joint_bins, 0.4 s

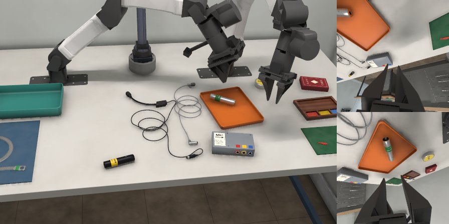R joints 70 47 46 51 94 13, 253 237 113, 26 54 -80, -85 53 8, 40. L joints -9 9 93 63 73 -50, 407 339 128, 29 -25 -92, 67 74 1, 24. Camera 1312 -139 819, -78 15 -61, 15 99 4

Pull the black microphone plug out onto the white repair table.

128 125 132 127 128 128 133 128 128 128 128 128 128 79
